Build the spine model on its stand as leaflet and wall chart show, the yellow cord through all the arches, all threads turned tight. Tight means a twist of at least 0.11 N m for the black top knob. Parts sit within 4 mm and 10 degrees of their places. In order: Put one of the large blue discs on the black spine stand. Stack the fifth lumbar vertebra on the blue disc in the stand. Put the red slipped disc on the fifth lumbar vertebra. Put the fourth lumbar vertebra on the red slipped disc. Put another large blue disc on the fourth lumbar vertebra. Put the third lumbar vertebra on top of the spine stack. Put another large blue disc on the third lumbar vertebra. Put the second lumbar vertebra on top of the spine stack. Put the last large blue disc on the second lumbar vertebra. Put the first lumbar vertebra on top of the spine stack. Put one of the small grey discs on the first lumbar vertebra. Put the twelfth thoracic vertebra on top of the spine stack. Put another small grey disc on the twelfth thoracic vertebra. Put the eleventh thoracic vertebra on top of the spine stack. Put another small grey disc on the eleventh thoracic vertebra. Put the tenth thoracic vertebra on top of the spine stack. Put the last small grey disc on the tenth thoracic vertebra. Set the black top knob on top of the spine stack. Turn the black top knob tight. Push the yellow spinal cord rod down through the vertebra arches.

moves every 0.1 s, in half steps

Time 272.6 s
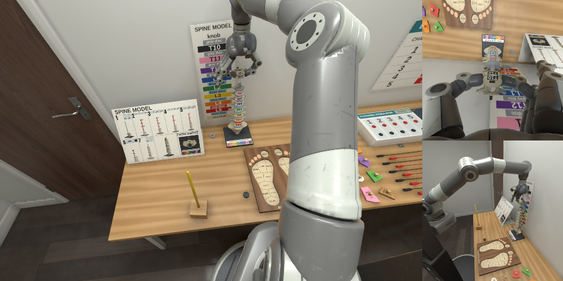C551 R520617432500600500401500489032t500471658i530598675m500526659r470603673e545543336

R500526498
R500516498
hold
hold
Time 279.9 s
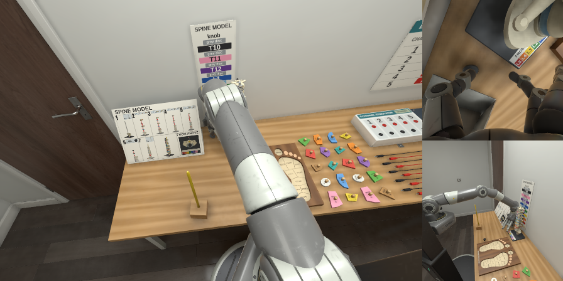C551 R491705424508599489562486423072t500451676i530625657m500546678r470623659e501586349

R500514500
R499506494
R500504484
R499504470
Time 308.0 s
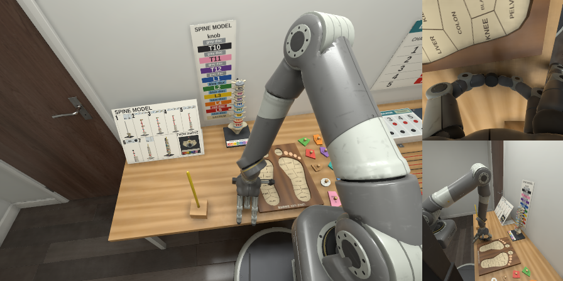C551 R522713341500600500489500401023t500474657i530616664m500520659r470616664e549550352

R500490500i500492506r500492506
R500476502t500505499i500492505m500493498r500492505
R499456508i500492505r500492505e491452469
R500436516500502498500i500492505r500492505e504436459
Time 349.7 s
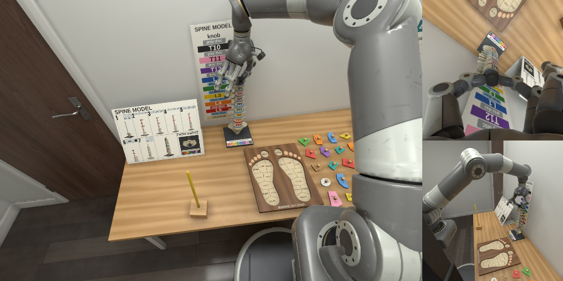C551 R519622431500600500423499436021t500476657i530605671m500520659r470605672e567538346

R500500502500536500500i500492504
R500500502502536498500
R500500502502536498500i500496502r500499500
R500500502500536500500i500497501
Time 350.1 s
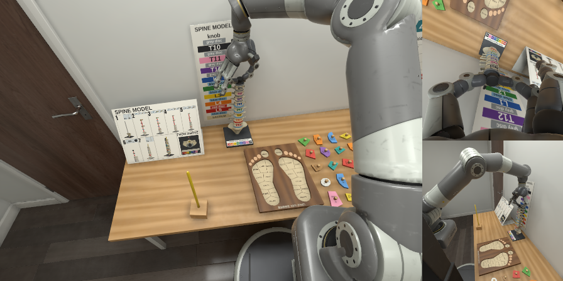C551 R519622431500600500408500460021t500476657i530597675m500520659r470599675e566537345

R500500502500534500500e500502502
R500500502500534500500i500498501r500498501
R500500502500536500500
R500500502500536500500
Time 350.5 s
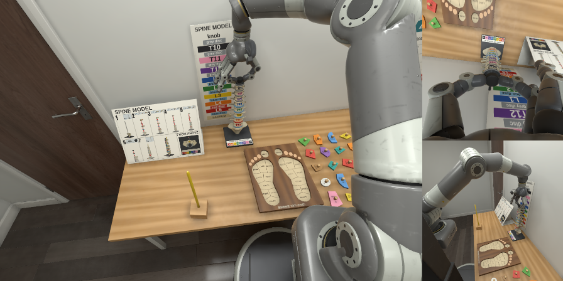C551 R519622431500600500401500487021t500476657i530595676m500520659r470598675e565537345

R500500502500536500500
R500500502500536498500
R500500502500536498500
R500500502500536500500
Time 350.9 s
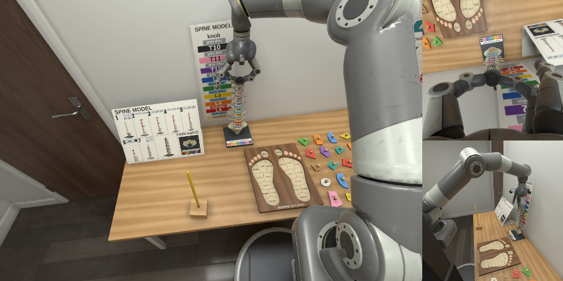C551 R519622431500600500401500515021t500476658i530595676m500520659r470597676e564536344

R500502502500536500500
R500502502500524498500
R500502502500510498500
hold
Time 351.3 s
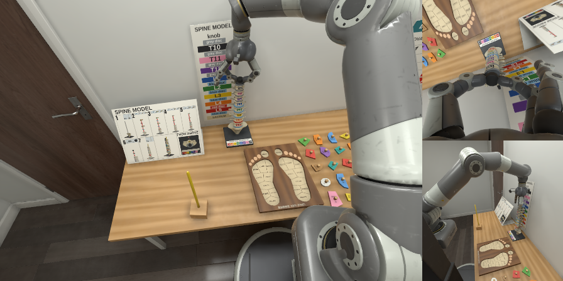C551 R519621431500600500406500533020t500476658i530595676m500519658r470597676e563535344

Rt500512494m500485494r500499500
Rt500511494m500486494
R502502502500496498500t500505498m500493498
R500502502500492498500t500499500m500499500r500501500
R500502502500490498500t500498500m500501500
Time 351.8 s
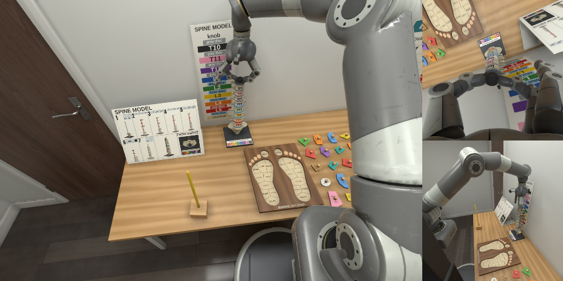C551 R519621431500600500405500532021t500475658i530595676m500519658r470596676e563535344

R500502500500490500500t500497499m500503500
R500502500500482500500t500496499m500505500
R502502500500468500500t500495500i500511494m500507501r500510494e509506507
R500500498500444500500i500518490m500507501r500516491
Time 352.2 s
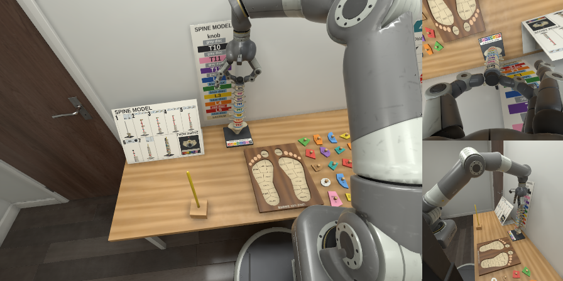C551 R519622431500600500401500516030t500471658i530597676m500524658r470598675e564536344

R500500498500416500500t500498500i500523486r500516490
R500500498500402498500i500518488m500502501r500515489
R502500498500400498500i500512491r500511491e513510506
R502500498500400500500i500506494m500500501r500510492
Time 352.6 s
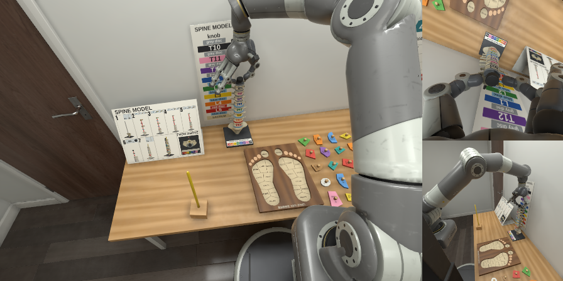C551 R519622431500600500414500449036t500469657i530621661m500528659r470618662e566537345

R502500500500402500500
R500500500500406500500i500503497r500504497
R498500500500420500500i500503497
R502500500500442500500i500503497e511506504
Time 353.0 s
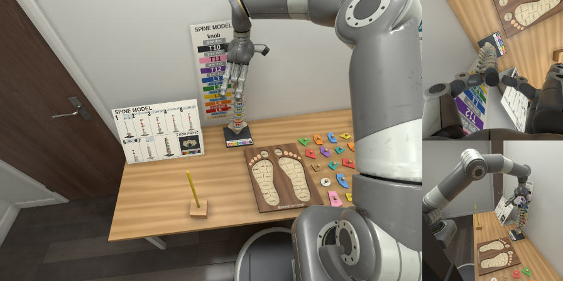C551 R520622431500600500467500406037t500469658i530620661m500528660r470625657e569538346

R502500500500472500500i500503497
R500500500500492500500i500503497
Ri500506494
hold
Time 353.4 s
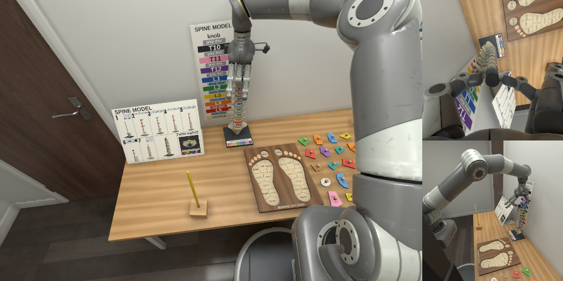C551 R520622431500600500480500402037t500469658i530618663m500528660r470625657e570539346

R500498500500502500500t500505500m500495500
R500498500500504500500
R500500500500508500500t500505500m500495500
R500500498500508500500t500503500i500506495m500495500
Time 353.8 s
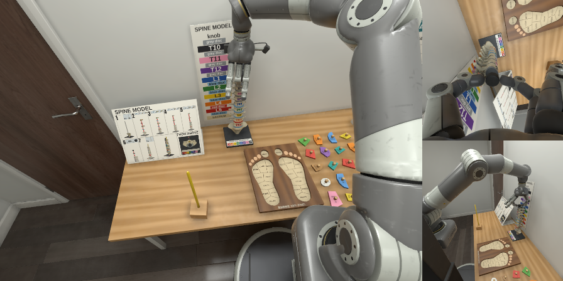C551 R520622431500600500477500403028t500473658i530619662m500524660r470625657e569539346

R500500500500506500500t500503500m500495500
R502500500t500498500m500495500
Rt500501499i500502498m500496498
R500500500500506500500t500505497i500497502m500489494r500496503
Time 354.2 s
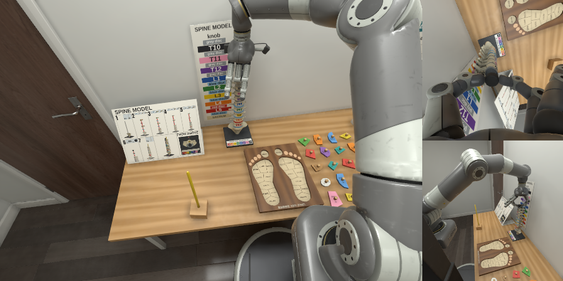C551 R520622431500600500474500403025t500473658i530624658m500521660r470625657e569539346

R500500502500514500500t500511495i500493506m500484491r500492507
R500500502500524500500i500492506m500483491r500492506
R500498502500532500500t500511495i500492506m500482491r500492506
R500498500500536500500i500492506r500492506
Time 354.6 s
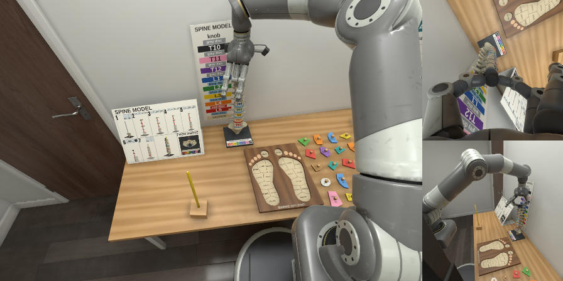C551 R519622431500600500458500409021t500475657i530615664m500520659r470616664e568538346

R500498500500536500500i500492505r500492505
R500498500500536500500i500492505r500492505
R500500500500536500500i500492505r500492505e500500500
R500500500500536500500i500492505r500492505
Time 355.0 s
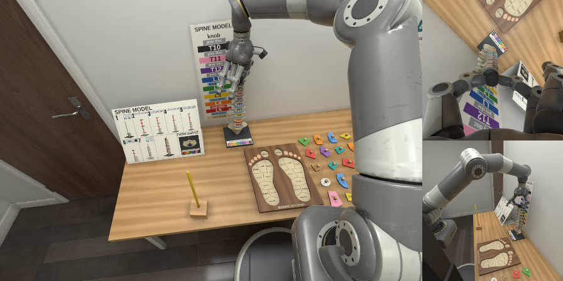C551 R519622431500600500435500424021t500476657i530606670m500520659r470606670e568538346

R500498500500534500500i500492505r500492505
R500498500500524500500
R500500500500516500500
R500500502500512500500
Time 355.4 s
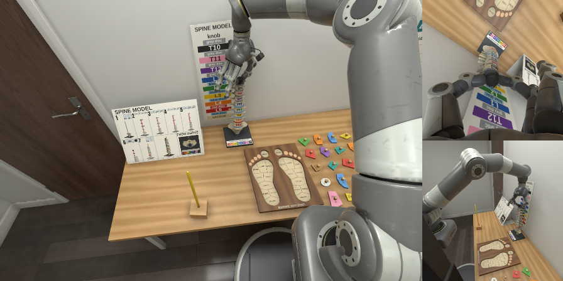C551 R519622431500600500421500439021t500476657i530599675m500520659r470599675e567537345

R500498502500512500500
R500500500500512500500
R500500500500512500500
R500498500500512500500
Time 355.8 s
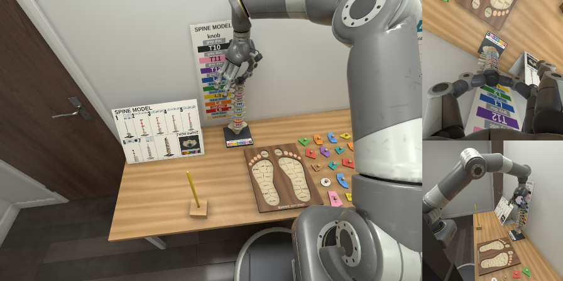C551 R519622431500600500416500446021t500476657i530598675m500520659r470598675e567537345

R500498502500512500500
R500500500500512500500
R500500500500512500500
R500500500500512498500
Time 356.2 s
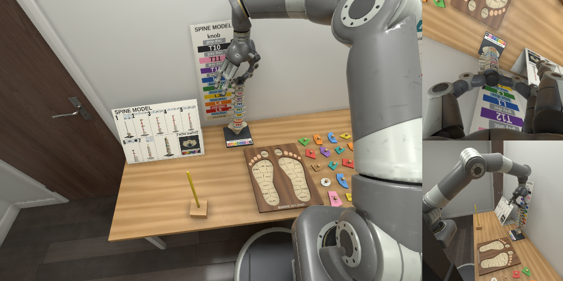C551 R519622431499600500411499455021t500476657i530598675m500520659r470598675e566537345

R500498500500514498500
R500500500500498500500
hold
hold
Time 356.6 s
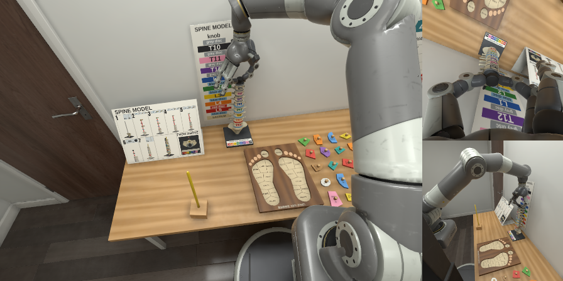C551 R519622431500600500410500456021t500476657i530598675m500520659r470598675e566537345

hold
hold
R500500500500512500500
R500500500500524500500
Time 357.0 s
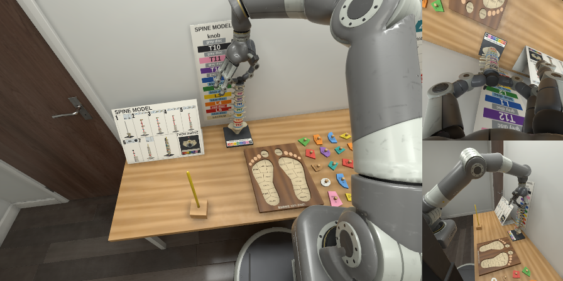C551 R519622431500600500408500462021t500476657i530598675m500520659r470598675e566537345

R500500500500528500500
R500500500500526500500
R500500500500516500500
R500500500500506500500
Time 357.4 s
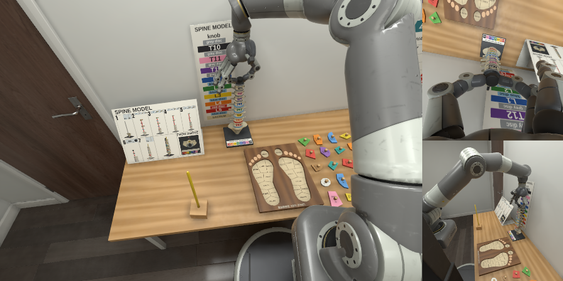C551 R519622431500600500403500476021t500476657i530598675m500520659r470598675e565536345

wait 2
Rt500505498m500490496
R500502500t500500499m500499500
Rt500498500m500501500
Rt500497500m500502500
Rt500496500m500503499
Rt500493502i500507496m500508500r500507496
